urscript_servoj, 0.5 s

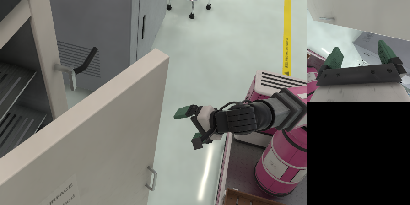R joints 40 114 40 84 -41 -89 -37, 371 -522 1070, -17 -72 -68, -13 -67 74, 94. Camera 1014 -523 1887, -65 -11 -76, -26 96 8
servoj([0.7005, 1.9966, 0.040, 0.084, -0.7179, -1.5488, -0.6517])
rq_move(0)

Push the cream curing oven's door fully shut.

servoj([0.6776, 1.8761, 0.076, 0.119, -0.8898, -1.4012, -0.4915])
